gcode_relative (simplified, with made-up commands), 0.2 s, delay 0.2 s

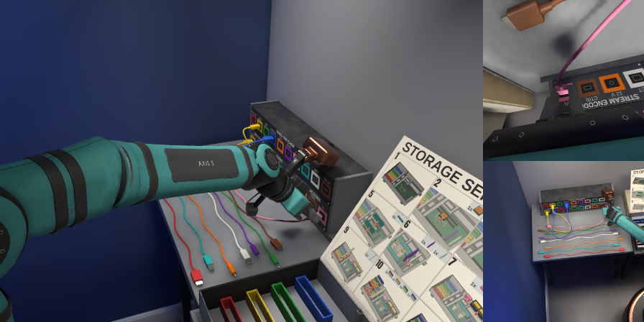R 719 -360 60, 42 -56 -72, 80 60 0, 19. Camera -97 -401 641, 85 23 -48, 27 -96 2

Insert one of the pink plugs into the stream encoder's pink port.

G91 G1 X3.2 Y-3.2 Z0.2 A0.0 B0.0 C0.0 S0.5
